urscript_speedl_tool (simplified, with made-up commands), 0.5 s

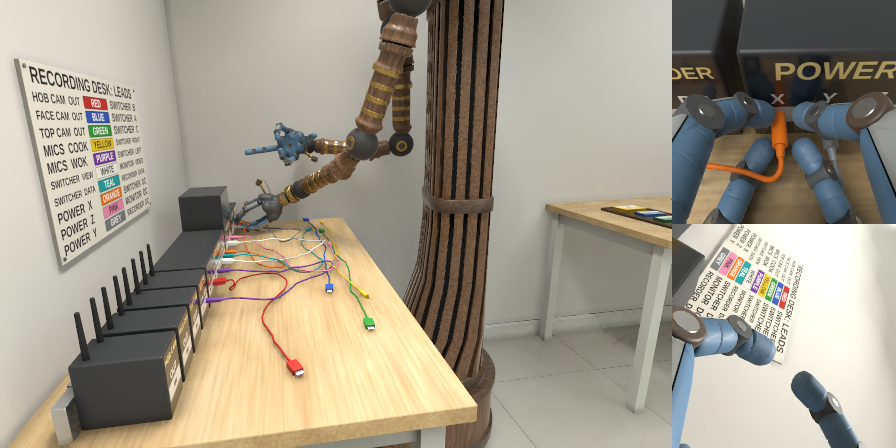R -223 79 1543, -32 -7 -95, -18 -98 13, 26, tips 0 -23 163, 146 0 158, 0 23 163, -146 0 158. L -399 392 1597, -89 44 -11, -40 -64 66, 28, tips 0 24 179, 24 0 179, 0 -24 179, -23 0 179. Base. Camera 436, -1 25 97, 100 3 0

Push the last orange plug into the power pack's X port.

right: speedl(in_tool([0.000, 0.000, 0.000, 0.00, 0.00, 0.00]), a=5)
right: rq_move(221)
right: set_thumb([0.000, 0.000, 0.000])
right: set_index([0.000, 0.000, 0.000])
right: set_middle([0.000, 0.000, 0.000])
right: set_ring([0.000, 0.000, 0.000])
left: speedl(in_tool([-0.015, -0.014, -0.056, 0.00, 0.00, 0.00]), a=5)
left: rq_move(219)
left: set_thumb([0.000, 0.000, 0.000])
left: set_index([-0.002, 0.001, -0.001])
left: set_middle([0.000, 0.002, 0.001])
left: set_ring([-0.001, -0.001, 0.001])
set_base([0.000, 0.000, 0.000])
